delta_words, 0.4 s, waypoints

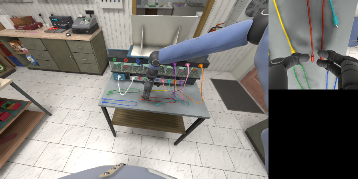R 97 670 562, -10 99 3, -23 1 -97, 21, tips 0 -22 159, 15 21 160, -15 21 160. Base. Camera 707, 0 73 68, 100 0 0

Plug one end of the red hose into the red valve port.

R left 13 down 33 away 3 tipnear 7 ccw 5 tipleft 1 open 1t500500500i500500500m500500500 B500500500
